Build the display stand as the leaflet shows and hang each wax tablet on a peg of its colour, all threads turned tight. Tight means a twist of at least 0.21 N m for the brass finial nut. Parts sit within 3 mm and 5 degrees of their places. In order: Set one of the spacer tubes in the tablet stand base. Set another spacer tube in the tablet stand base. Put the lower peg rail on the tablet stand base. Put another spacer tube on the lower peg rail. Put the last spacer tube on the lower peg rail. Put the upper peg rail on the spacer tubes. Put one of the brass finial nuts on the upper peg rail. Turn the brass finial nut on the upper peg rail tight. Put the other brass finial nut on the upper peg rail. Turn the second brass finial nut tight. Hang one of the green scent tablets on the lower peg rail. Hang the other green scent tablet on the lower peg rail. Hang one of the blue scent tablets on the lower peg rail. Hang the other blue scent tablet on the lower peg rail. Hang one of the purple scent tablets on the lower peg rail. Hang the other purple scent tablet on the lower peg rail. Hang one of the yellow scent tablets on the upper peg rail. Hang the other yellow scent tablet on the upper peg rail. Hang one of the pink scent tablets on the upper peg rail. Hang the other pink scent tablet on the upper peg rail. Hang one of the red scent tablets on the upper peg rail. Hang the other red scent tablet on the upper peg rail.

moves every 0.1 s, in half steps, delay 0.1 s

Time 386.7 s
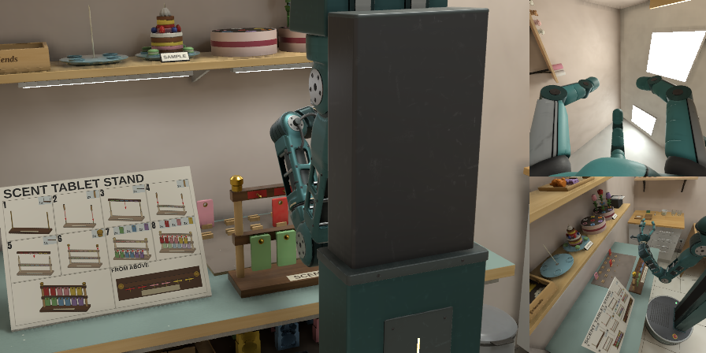C517 R554552626570433527465436431064t500460653i535520653m466520653e522628556

R440540549482442551500
R437542554481440553500
R431542558480442552500
R424542565474444550500
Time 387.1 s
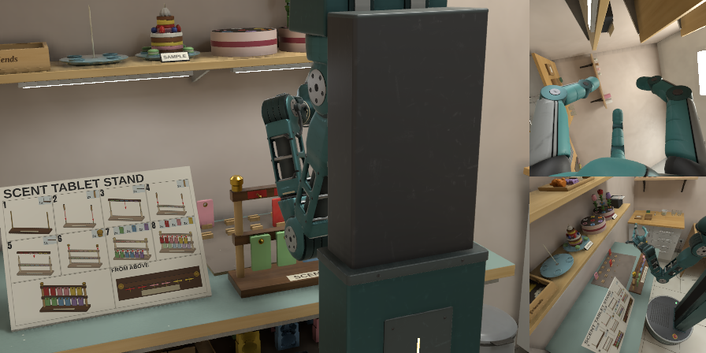C517 R541562637569467564522425438064t500460653i535520653m466520653e518626561

R422544572470446549500
R420546576466450543500
R422552577460452537500
R426556578455452533500
